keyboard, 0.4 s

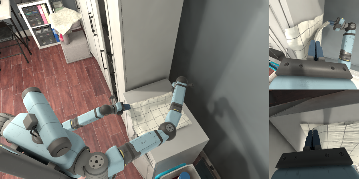R 295 1217 892, -7 98 17, 38 18 -91, 2. L -62 1222 776, 86 35 36, 40 -91 -8, 2. Camera 2162, -1 79 61, 100 1 0

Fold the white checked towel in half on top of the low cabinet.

R> a11 f27 w18 k2 l1 x2 L> a11 f27 w21 k3 q1 x2
